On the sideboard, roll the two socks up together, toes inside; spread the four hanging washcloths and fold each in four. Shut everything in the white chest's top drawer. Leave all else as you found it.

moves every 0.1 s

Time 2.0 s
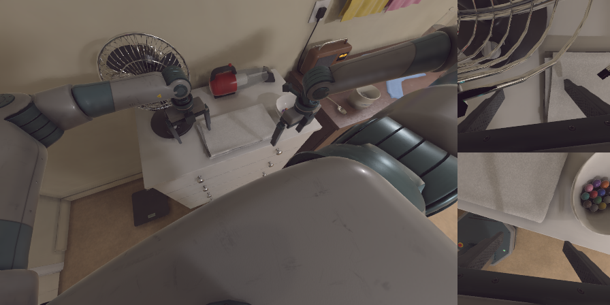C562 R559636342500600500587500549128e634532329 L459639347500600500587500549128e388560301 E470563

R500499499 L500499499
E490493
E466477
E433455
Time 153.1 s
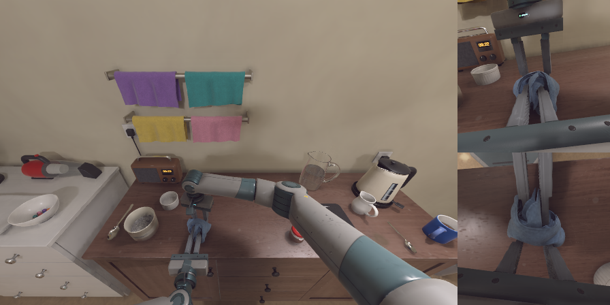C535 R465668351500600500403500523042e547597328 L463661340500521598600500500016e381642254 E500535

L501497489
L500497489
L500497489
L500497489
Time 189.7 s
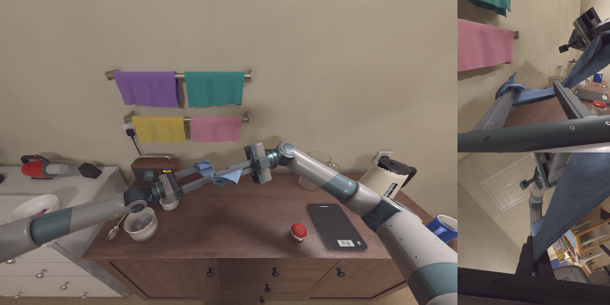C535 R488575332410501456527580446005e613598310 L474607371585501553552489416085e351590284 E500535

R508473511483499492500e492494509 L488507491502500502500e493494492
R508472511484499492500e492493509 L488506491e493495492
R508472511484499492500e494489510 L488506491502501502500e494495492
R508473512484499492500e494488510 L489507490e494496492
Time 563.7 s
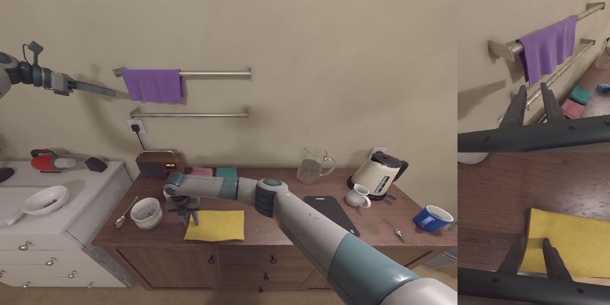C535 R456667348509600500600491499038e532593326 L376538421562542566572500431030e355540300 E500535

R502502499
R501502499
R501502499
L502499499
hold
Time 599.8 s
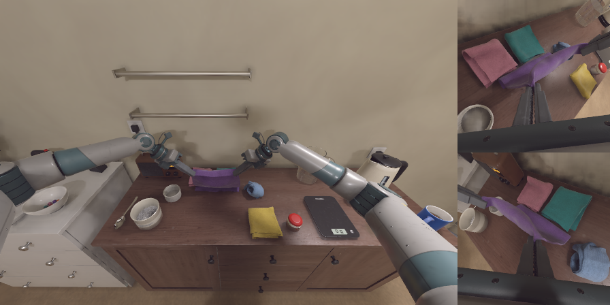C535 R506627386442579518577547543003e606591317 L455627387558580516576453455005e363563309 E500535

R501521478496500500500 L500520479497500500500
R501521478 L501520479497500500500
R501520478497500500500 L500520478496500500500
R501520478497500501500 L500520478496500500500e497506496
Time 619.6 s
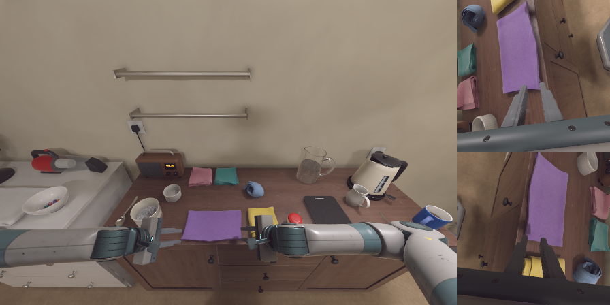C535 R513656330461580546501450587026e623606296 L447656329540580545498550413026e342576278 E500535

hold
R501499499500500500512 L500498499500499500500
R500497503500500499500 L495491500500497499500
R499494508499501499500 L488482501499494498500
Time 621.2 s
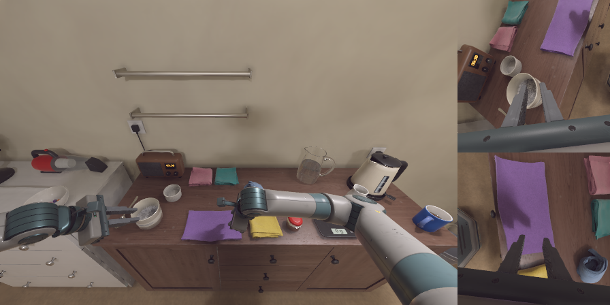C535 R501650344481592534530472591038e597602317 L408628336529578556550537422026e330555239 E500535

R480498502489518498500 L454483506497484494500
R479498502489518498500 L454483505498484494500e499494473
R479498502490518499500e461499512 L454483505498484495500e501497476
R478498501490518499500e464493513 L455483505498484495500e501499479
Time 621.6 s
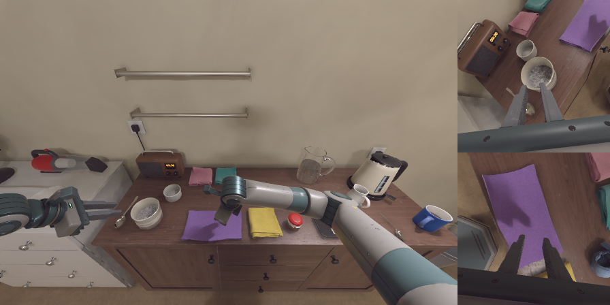C535 R493649345490596525550484585038e582603322 L391622338523578559568530433026e330552229 E500535

R478499501490518499500e466488513 L456485504497484494500
R478500501491518499500e466489511 L458487503497484494500
R476502501493519500500e467490510 L459490503498485495500
R475502501495520500500e468490509 L462492501498485495500
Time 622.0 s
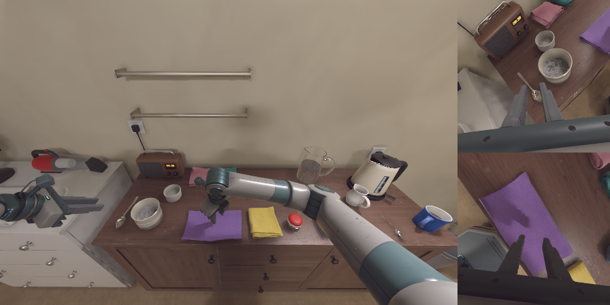C535 R485650346496599515568492573038e570600327 L375617340518578560582522447026e330551222 E500535

R474504501496520501500e468494506 L464494500498486495500
R474504501496520501500 L465495500498486495500
R474505501496521501500 L466496499498486495500
R473505501497521501500 L466497499498486495500
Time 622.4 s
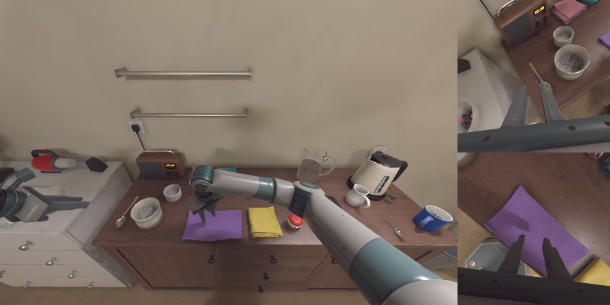C535 R475652347498600510585496553038e559599328 L362616341512579560591515462026e331551219 E500535

R473505500497520500500e466499499 L466497499498486495500
R473505500497520500500e468492501 L466497499497486495500
R473505501497520501500e469493500 L466496499497485495500
R472505501496521501500e468498497 L466496499498486495500
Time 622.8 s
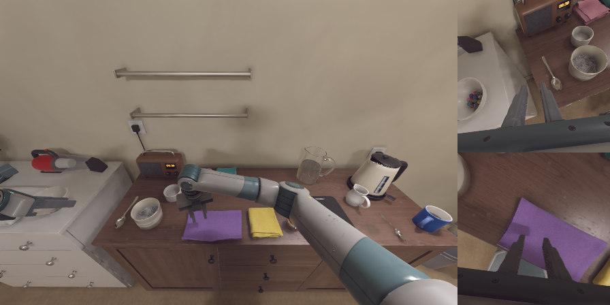C535 R465654347501600506596498529038e548598328 L349616341507581559597507478026e331551217 E500535

R473505501496521501500 L466496499498486496500
R474504501497520501500 L467496498498486496500
R478503500498516501500 L473497498498488496500
R484502500499512501500 L481498498499491497500
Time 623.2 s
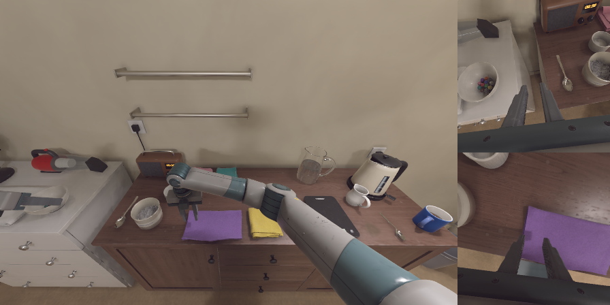C535 R455656348501600501600499505038e537598326 L337614341502582558600501495026e331550217 E500535

R491501499 L490498499
R498500499500503500500
R500499499
hold
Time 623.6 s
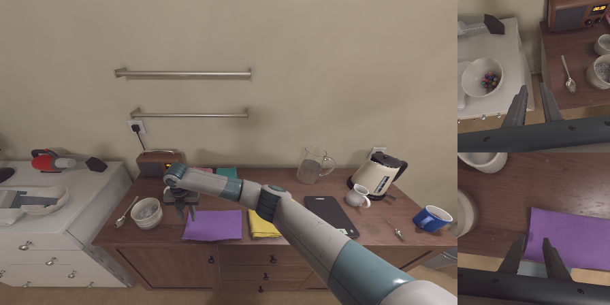C535 R453656348501600500600499499038e534599325 L334614341501582557600500499026e331550217 E500535

hold
R501499499
hold
hold
R502499499 L502498499
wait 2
L501498499
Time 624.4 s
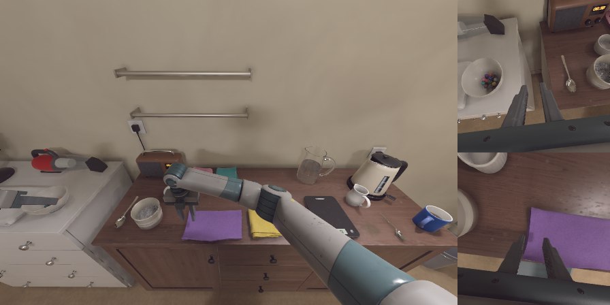C535 R453656348501600500600499499038e534599325 L334614341501582557600500499026e331550217 E500535

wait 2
R501502499
R501506499500500499500
R501511499500500497500
R500514499500500496500
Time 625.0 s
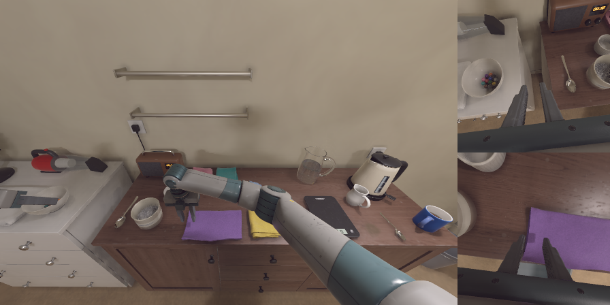C535 R453659348502600500600498499038e533599325 L334614341501582557600500499026e331550217 E500535

R500515499500500496500
R501516500500500496500
R501513499
R501509499500500498500
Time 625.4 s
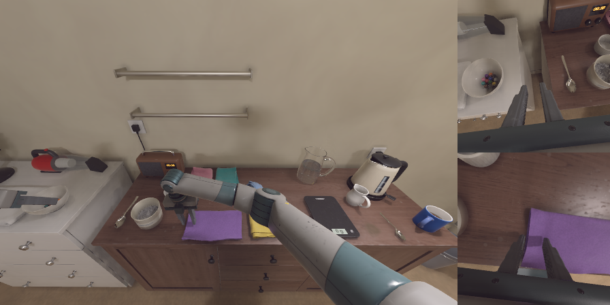C535 R453665348507600499600493499038e530600323 L334614341501582557600500499026e331550217 E500535

R501504499
hold
hold
hold
R501500499
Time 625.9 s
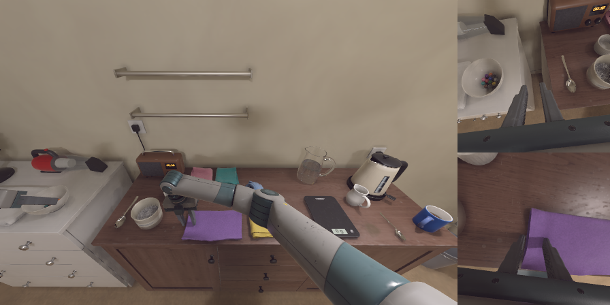C535 R453666348508600499600492499038e529601323 L334614341501582557600500499026e331550217 E500535

R501501499
R501502499
R501502499
R501502499
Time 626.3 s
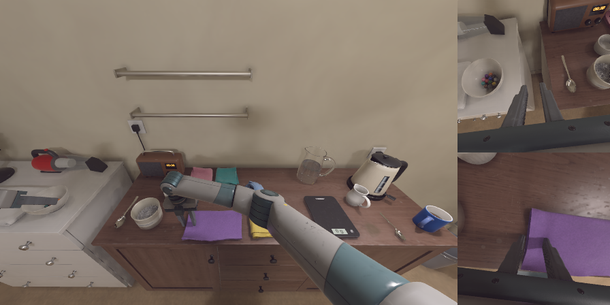C535 R453667348508600499600492499038e529601322 L334614341501582557600500499026e331550217 E500535

R501502499
R501503499
R502503499
R502503499
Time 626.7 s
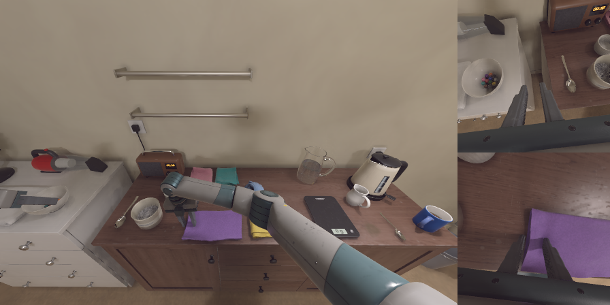C535 R453668348508600499600492499038e529602322 L334614341501582557600500499026e331550217 E500535

hold
hold
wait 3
R501502499500500500497
hold
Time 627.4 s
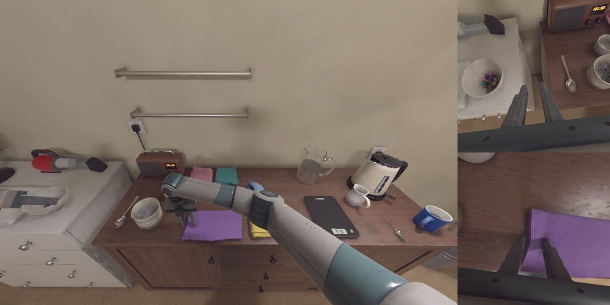C535 R453668348509600499600491499036e528602322 L334614341501582557600500499026e331550218 E500535

hold
R501501499500500501497
hold
R501502499500500501497
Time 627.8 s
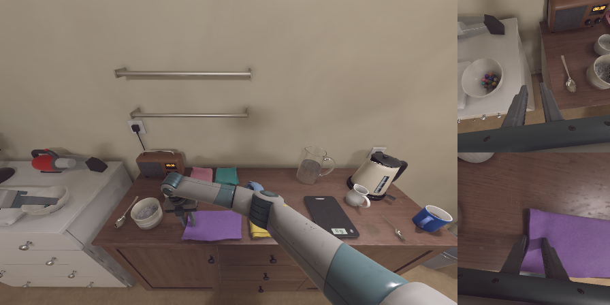C535 R453668348509600499600491499030e528602322 L334614341501582557600500499026e331550218 E500535

hold
R500501499500500501497
hold
R500502499500501501497
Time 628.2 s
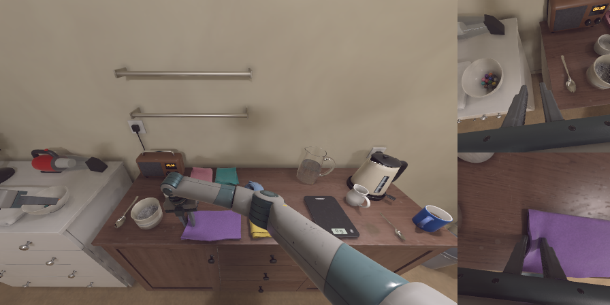C535 R453668348509600499600491499025e528602322 L334614341501582557600500499026e331550218 E500535

hold
R501501499500500501497
hold
R500502499500500501497
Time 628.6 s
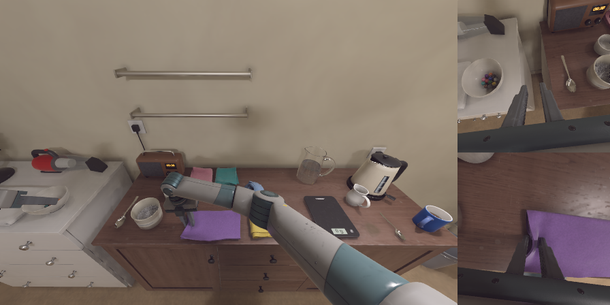C535 R453668348508600499600492499020e528602322 L334614341501582557600500499026e331550218 E500535

hold
R500502499500500500497
hold
R500501499500500501497
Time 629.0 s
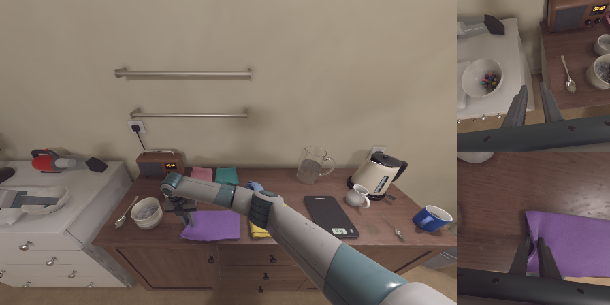C535 R453668348509600499600491499015e528602322 L334614341501582557600500499026e331550218 E500535

hold
R500502499500500501497
hold
R501501499500500500497
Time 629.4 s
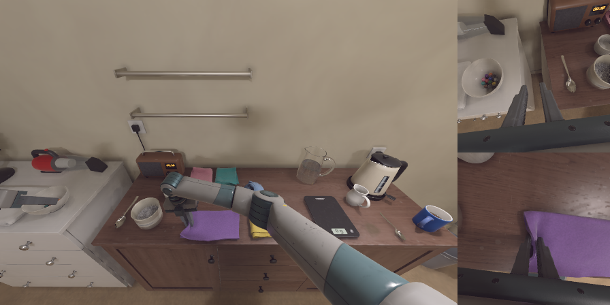C535 R453668348509600499600491499012e528602322 L334614341501582557600500499026e331550218 E500535

hold
hold
hold
hold
R500502499500500501497
